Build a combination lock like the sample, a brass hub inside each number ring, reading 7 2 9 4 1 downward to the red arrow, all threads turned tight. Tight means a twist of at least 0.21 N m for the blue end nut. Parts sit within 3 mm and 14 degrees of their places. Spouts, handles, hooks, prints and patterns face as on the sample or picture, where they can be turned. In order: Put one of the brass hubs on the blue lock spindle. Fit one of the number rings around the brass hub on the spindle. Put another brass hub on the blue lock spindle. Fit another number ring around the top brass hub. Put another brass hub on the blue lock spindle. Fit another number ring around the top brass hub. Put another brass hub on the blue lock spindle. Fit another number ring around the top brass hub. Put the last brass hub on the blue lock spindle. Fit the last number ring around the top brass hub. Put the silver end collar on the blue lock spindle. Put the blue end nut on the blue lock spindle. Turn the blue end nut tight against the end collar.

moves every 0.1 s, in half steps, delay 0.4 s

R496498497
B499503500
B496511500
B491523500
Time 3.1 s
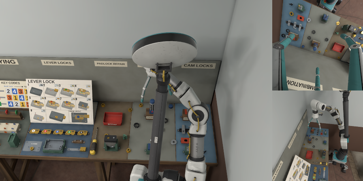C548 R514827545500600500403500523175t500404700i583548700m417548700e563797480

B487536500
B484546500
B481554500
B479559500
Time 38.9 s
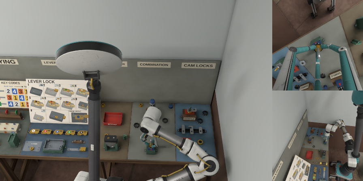C548 R509896501499600503454497589018t500488700i515509699m486509699e575849441

R497500499500504500500t500499500i500500501m500499500
R497498499i501500500m499500500
R497494499t500498500i501500499m498501500
R496482497t500498500i502501499m498501500e500492496
R496466497t500497500i502502500m498502500e496486497
R496436497t500490500i507504500m493504500e491472500
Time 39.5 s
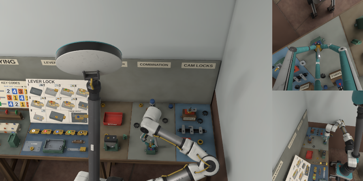C548 R509896501499600503455497589020t500487700i516510700m485509700e575849441

R497410499t500485500i511506500m489506500
R494394510500502500500t500483500i515508500m486508500
R487394520i509505500m491505500
R472422547499504498500i503502500m496502500
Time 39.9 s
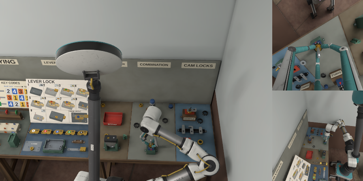C548 R509892501499600503455497589029t500481700i519512699m482511700e574846441

R461458575497504499500
R450498598497504499500i499499500e451468577
R444528609497504499500e450474575
R443548612499504498500e448482576
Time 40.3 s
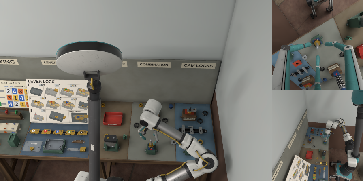C548 R508878503499600503456496590060t500465700i532519699m469518700e570839445

R444562609500506500500e450498580
R448574608
R450580602500504500500
R451586597502504499500
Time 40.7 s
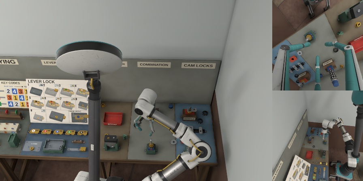C548 R500878520499600501458499591059t500464700i531518699m469518700e562834458

R452590590502504499500
R460590577500504500500
R469582560500504500500
R478566537e483532533
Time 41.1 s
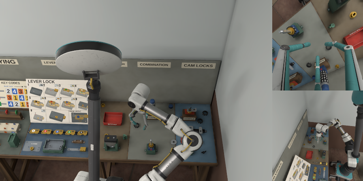C548 R492891537499600500461500592059t500464700i531518699m469518700e554836471

R487548520e493522517
R495526507
R496512500
hold
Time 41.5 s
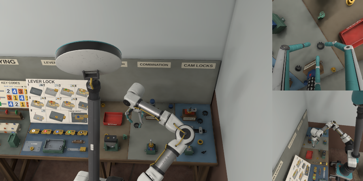C548 R488903547499600499463500593059t500464700i531518699m469518700e549842480

hold
hold
hold
R499504498t500506500i495497500m505497500
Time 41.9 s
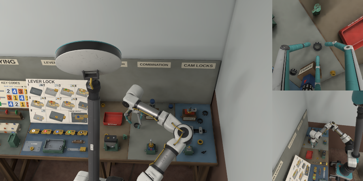C548 R487908549499600500463500593059t500464700i531518699m469518700e548843481

R499512498t500512500i491495500m510494500
R498518496501502497500t500513500i490494500m511494500
R498520496t500512500i490494500m511494500
R496516497t500506500i496498500m505497500
R497512499t500501500i496498500m504497500
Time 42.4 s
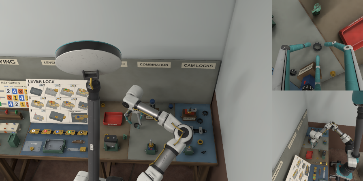C548 R487909549499600500463500593042t500474700i524514699m476514700e549844481

Rt500504498i495497498m505497498
Rt500509497i491494497m509494496
Rt500509498m509495497
Ri492495498m508495498
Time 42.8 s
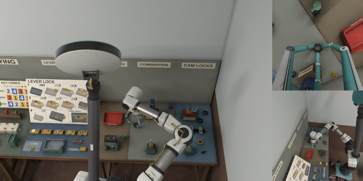C548 R487911549500600501464500593030t500479700i519511700m482511700e549845481

R499510498
R499508498
R498498496
R501482493500498500500
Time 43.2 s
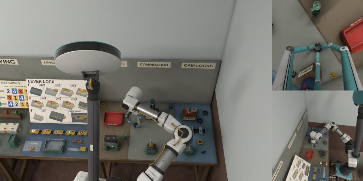C548 R487911549500600501464499593024t500483699i517510698m484509698e549845481

R510454475500488500500
R519426453500474500500
R530404430500450500500t500503499i496497499m504497499e537472449
R537398415500426500500e545474438
R543398406500408500500e546482435
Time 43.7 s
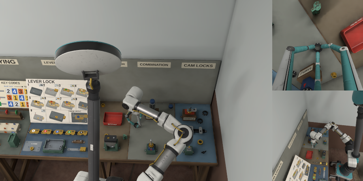C548 R487909548500600500462500593024t500483699i517511699m484509699e549844480

R545398400498398501500e546480431
R546400398499394498500t500504499m505497498e541470424
R547404395497396499500t500505499i495496498m506497498e541474420
R549410394499406498500i494495498m507496498e539480421
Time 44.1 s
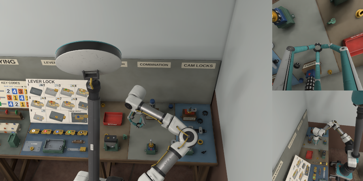C548 R493892534500600501429499570024t500482699i517510699m484509699e556840471

R551420389497422499500e538478413
R548444392496446497500e536484414
R542474404493470499500
R530520430489486496500
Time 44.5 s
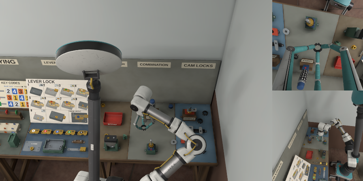C548 R500879520499600501404499529024t500482699i517510699m485509699e562835459

R517562458485496496500
R506590481482498495500
R500596496482500495500e510536515
R497580499485500496500
